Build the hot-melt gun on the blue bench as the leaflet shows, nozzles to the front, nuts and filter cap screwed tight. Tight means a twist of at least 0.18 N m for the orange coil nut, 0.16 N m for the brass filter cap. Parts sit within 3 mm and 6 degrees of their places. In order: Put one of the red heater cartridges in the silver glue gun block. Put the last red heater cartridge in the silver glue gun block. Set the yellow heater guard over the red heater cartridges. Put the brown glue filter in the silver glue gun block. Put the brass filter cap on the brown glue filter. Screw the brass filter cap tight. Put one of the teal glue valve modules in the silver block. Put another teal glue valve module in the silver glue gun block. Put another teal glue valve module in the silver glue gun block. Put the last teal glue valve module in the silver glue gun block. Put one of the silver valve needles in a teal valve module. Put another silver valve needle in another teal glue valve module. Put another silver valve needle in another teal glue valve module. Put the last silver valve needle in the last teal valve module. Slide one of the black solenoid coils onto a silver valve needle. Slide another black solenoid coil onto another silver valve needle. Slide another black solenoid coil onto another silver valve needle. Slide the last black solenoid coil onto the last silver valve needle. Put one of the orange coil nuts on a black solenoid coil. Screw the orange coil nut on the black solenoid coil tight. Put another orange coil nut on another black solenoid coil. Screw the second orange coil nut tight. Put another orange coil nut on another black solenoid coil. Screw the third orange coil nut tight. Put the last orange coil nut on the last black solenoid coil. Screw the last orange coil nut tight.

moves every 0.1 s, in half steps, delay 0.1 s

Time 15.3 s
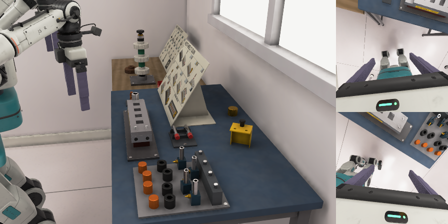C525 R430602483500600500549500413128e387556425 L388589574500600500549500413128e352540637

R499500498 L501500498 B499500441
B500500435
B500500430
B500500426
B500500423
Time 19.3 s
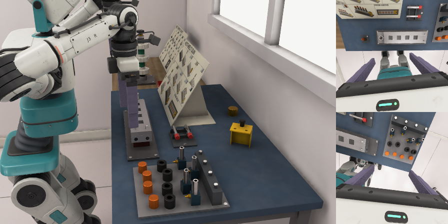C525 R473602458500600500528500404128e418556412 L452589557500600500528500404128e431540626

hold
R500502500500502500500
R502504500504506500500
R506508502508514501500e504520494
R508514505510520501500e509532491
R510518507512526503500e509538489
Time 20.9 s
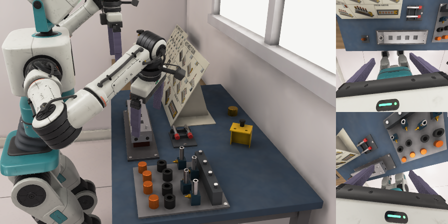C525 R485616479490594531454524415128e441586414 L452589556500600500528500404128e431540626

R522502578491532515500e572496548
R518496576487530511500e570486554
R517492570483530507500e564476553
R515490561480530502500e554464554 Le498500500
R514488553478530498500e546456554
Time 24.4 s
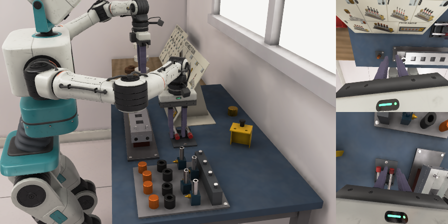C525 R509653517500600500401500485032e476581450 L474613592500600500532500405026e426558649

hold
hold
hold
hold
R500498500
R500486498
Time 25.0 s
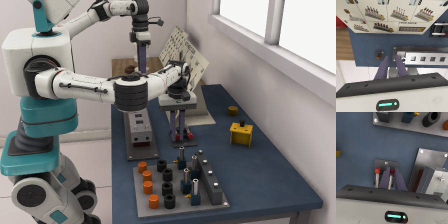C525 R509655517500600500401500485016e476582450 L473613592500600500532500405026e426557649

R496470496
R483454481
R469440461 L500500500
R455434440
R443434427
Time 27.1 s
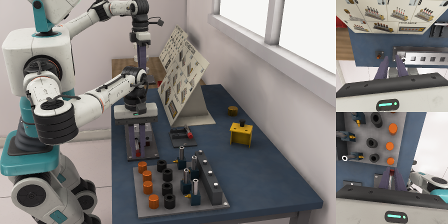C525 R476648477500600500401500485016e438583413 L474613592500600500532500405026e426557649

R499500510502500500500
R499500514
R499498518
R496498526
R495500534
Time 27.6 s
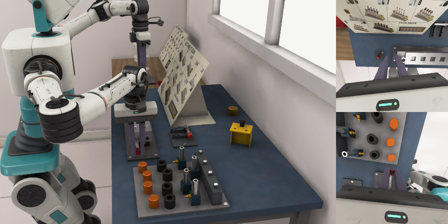C525 R475647481500600500401500485016e441583414 L474613592500600500532500405026e426557649

R495500538
R495500536e530492520
R495500536e531492518
R495500536e530492520
R495500536
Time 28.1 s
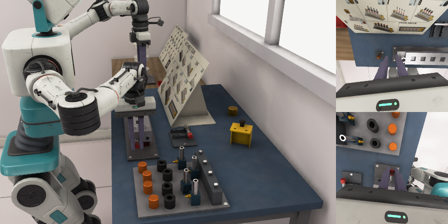C525 R474648491500600500401500485016e450581419 L473613592500600500532500405026e426557649

R496500532
R496500524
R499500514
R500500506
hold
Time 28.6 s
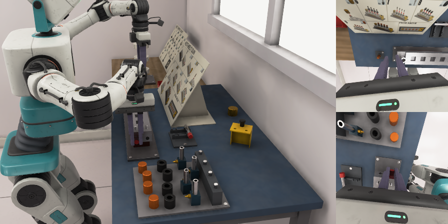C525 R473648498500600500401500485016e457580424 L474613592500600500532500405026e426557649

hold
R500500502500500500515
R500500502500500500510
hold
hold
hold
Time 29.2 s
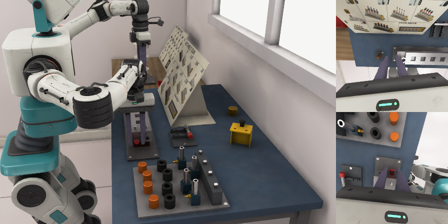C525 R473648498500600500401500485026e457580425 L474613592500600500532500405026e426557649

hold
R500492496
R501480492
R501466490
R503454492
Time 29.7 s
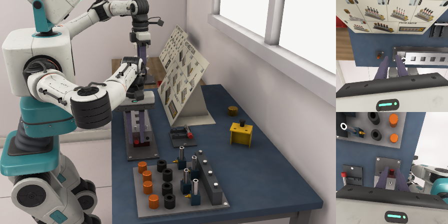C525 R473645497500600500401500485026e456580424 L474613592500600500532500405026e426557649

R516442501500500500505
R537432515
R560442529500500500503
R583470541e550478554
R595498546e551484560
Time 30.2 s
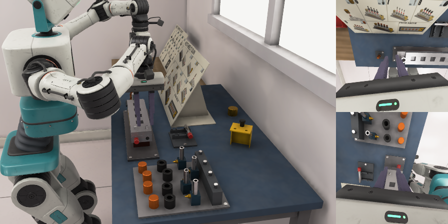C525 R483629501500600501401500485031e460575428 L473613592500600500532500405026e426557649

R599518546
R597534546
R595546544
R589552541
R579556538
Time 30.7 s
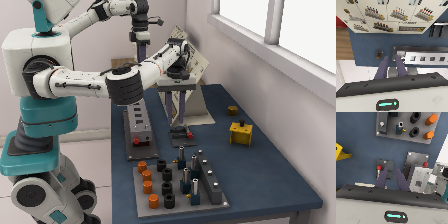C525 R510637513499600500401499486029e474575446 L474613592500600500532500405026e426557649

R562552529
R537540517498498498505
R517526507e503504510
R506512502500500496500 L500500500
R502502500
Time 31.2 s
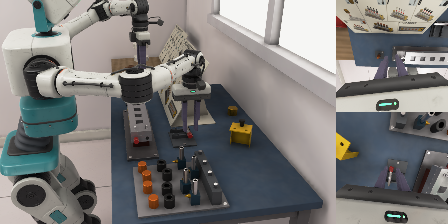C525 R521647519499600499401499485035e479579457 L474613592500600500532500405026e426557649

R500500498500500500497
hold
hold
hold
hold
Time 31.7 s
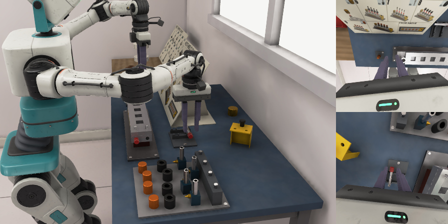C525 R521647519500600500401500485031e479579457 L474613592500600500532500405026e426557649

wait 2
R500510500
R500518500
R500526500
R500532500
R500530500
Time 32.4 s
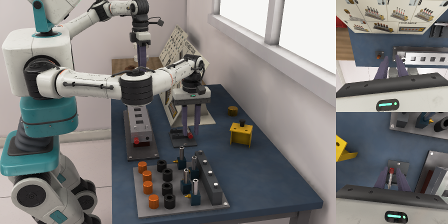C525 R521652519500600500401500485031e479580457 L474613592500600500532500405026e426557649

R500520500502500498468
R500510502
R502502500500500500500
hold
R500498500
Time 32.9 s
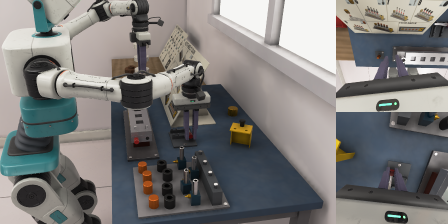C525 R522655519500600500401500485017e479583457 L474613592500600500532500405026e426557649

R500486500
R496472496
R483458481
R467448461
R450442442e467472435
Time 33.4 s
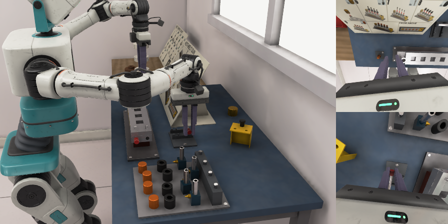C525 R519648516501600500401501485016e478581454 L474613592500600500532500405026e426557649

R440442427
R432448420
R430456416
R428468414
R427484412
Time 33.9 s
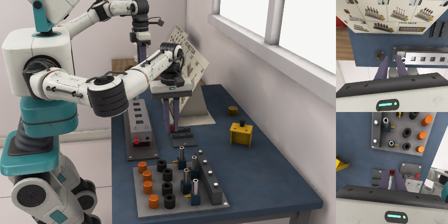C525 R502634495501600501401501485016e465576433 L474613592500600500532500405026e426557649

R430514416
R440540427
R460560453
R481564480
R494546504
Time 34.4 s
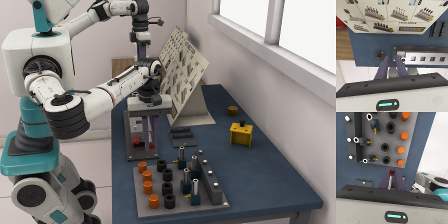C525 R486643477500600500401500485016e444581416 L473613592500600500532500405026e426557649

R497524516
R497510512
hold
hold
hold
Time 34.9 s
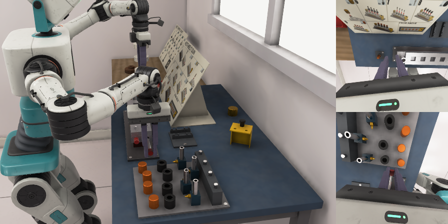C525 R486648479500600500401500485016e445582416 L474613592500600500532500405026e426557649

hold
R500498506
R499498510500502500500
R499500514
R499500518
R496500526
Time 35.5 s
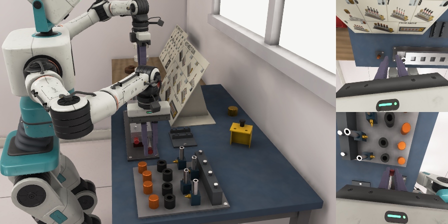C525 R485648481500600500401500486016e446582417 L474613592500600500532500405026e426557649

R495500534e525492518
R495500538e529490520
R495498538e528490522
R495500538e528494522
R495500536
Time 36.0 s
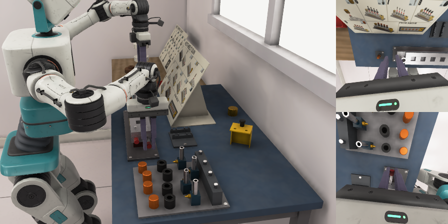C525 R484648491500600500401500486016e453580422 L474613592500600500532500405026e426557649

R495500534
R496500532
R496500524
R499500514
R500498506
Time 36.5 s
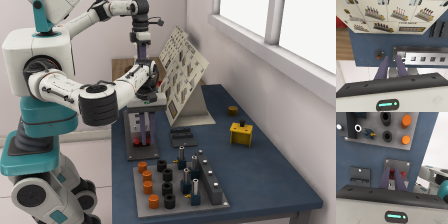C525 R483648499500600500401500486016e460580427 L474613592500600500532500405026e426557649

hold
hold
R500500502
R500500502500500500514
R500500502500500500510
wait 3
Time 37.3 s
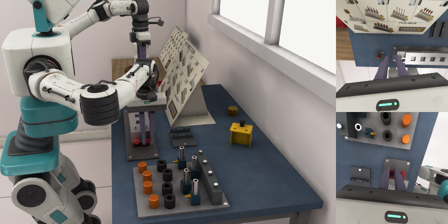C525 R483648499500600500401500486026e460580428 L474613592500600500532500405026e426557649

hold
R500498498
R500486494
R503470490
R511464493
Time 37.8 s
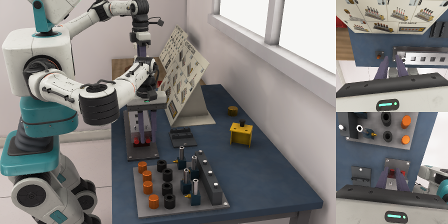C525 R483645499500600500401500486026e460579427 L474613592500600500532500405026e426557649

R520466498498496500505
R532472502494482500500
R546478506490468497504
R569478511486458495500
R591474515485452493500
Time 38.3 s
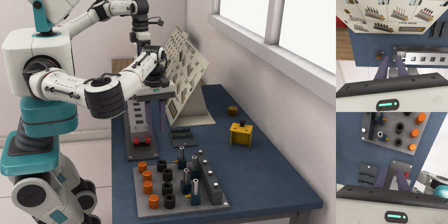C525 R492637499502600495405500469031e463576431 L474613592500600500532500405026e426557649

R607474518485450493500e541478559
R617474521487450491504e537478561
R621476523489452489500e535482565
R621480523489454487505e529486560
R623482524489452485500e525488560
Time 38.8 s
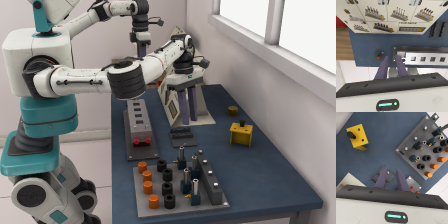C525 R523630504513598486430499429030e475571448 L474613592500600500532500405026e426557649

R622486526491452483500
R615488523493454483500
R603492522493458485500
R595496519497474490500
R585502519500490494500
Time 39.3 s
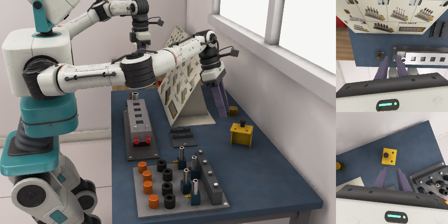C525 R554627511530595488465499406035e481571464 L474613592500600500532500405026e426557649

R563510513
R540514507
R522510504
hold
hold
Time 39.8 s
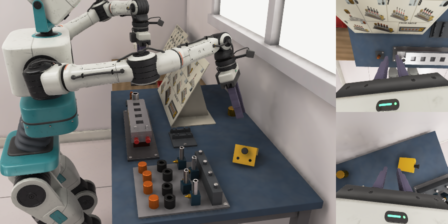C525 R566629513531594489467500406035e483573478 L474613592500600500532500405026e426557649

hold
hold
R500498498498492500500
R500496494496484500500
R499496488492470499500e498492476
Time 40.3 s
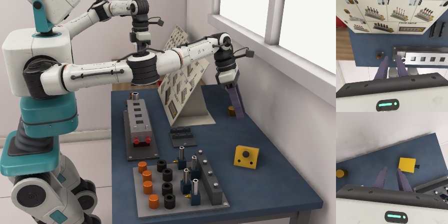C525 R566629513532594489471499404035e483573477 L474613592500600500532500405026e426557649

R499498484488456501500e493494465
R498500476488448501500e493496457
R498502472488444499500
R497502466486444497500
R497504464486446495500
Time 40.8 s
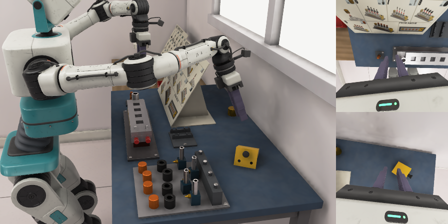C525 R566629507537593495516488402035e481572467 L474613592500600500532500405026e426557649

R497506460489446493500
R497506456489446493500
R495508456489446491500
R495510456491444491500
R495512456493444489500e465512437
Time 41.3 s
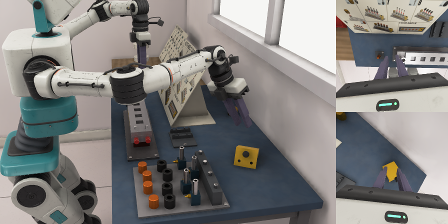C525 R564630495544590506561475425035e475575449 L474613592500600500532500405026e426557649

R495512458495444488500
R493512459495444488500
R495514459495446488500
R495514465497448488500
R494516469499450488500
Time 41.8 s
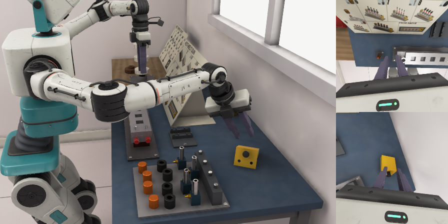C525 R563634483546585526587463467035e466580434 L474613592500600500532500405026e426557649

R494520469501464490500
R496524472500480494500
R498528478500490498500
R497530484
R499522490
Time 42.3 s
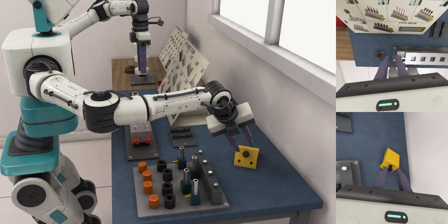C525 R562640476543582537590458489035e461585429 L474613592500600500532500405026e426557649

hold
hold
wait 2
R504506502
R508516507
R509524511
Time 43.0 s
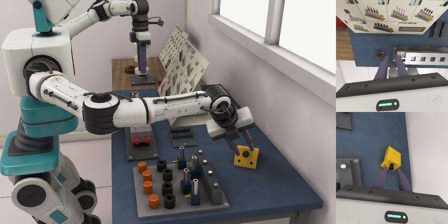C525 R562643476543582537590458489035e461586428 L474613592500600500532500405026e426557649

R511526513500502500500
R511522513
R509518509500500500464
R506510504
hold
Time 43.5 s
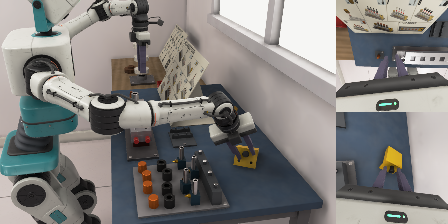C525 R565649479543582537590458488035e464588432 L474613592500600500532500405026e426557649

hold
hold
hold
R498498500
R496486506498500500500e500486498
R491472513496500502500
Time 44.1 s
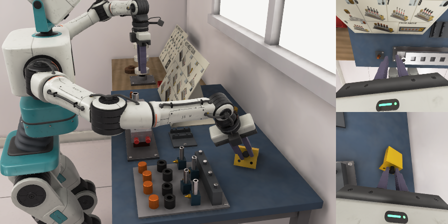C525 R565649479543583536590458488021e464588432 L474613592500600500532500405026e426557649

R480458521486500505500
R466450527473500510500
R451446534461500515500
R437446537450500520500
R421450538438500523500
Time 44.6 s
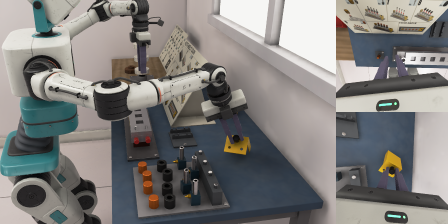C525 R555637486535593515594465498021e467580435 L474613592500600500532500405026e426557649

R411454537430502527500e550436602
R405458535429514531500
R401460532433530533500e543452646
R404468525445552532500e526454649
R410474519462574527500e511460637
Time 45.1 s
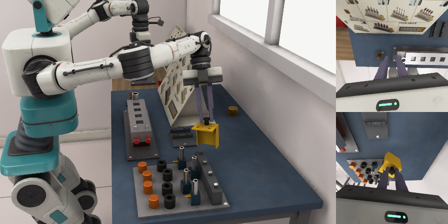C525 R530625495504589454600493496021e479565464 L474613592500600500532500405026e426557649

R421480516481586517500e497466594
R431484515494590506500e490470545
R439488509500594500500e492474505
R447492506502594500500e494484471
R454496504502594500500e497502434
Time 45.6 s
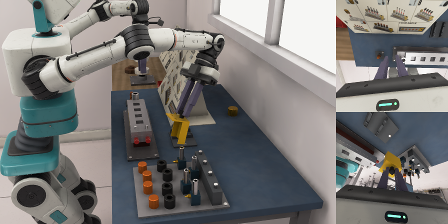C525 R511621499455581463563499423021e479556484 L474613592500600500532500405026e426557649

R458498501500594502500e494518401
R460498497502592502500e483518380
R462500495502592500500e468520367
R464500493502594500500e449522360
R467500489502594500500e431530358
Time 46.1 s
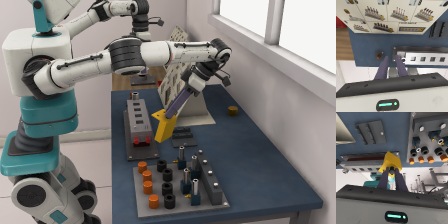C525 R499621498443581512479500402021e475558456 L474613592500600500532500405026e426557649

R463504487502594502500e411544359
R455510482502588502500e394558367
R437518481502556500500
R425524482502524500500
R439522489
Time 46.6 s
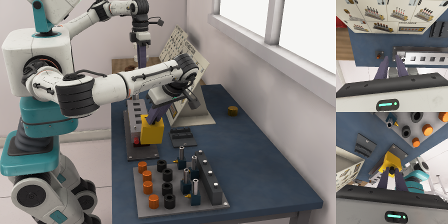C525 R485624494465581547420501440021e450571421 L474613592500600500532500405026e426557649

R458514495500500502500
R480506498
hold
hold
hold
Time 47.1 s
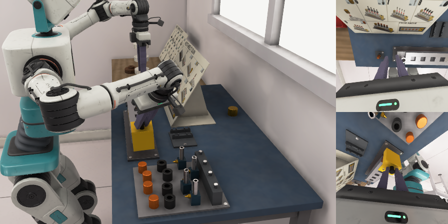C525 R478627493465581547419500441021e442576415 L474613592500600500532500405026e426557649

hold
R499502508490500501500
R499506516482498503500
R496506522480498504500
R496506524484500503500
R496506524490500501500
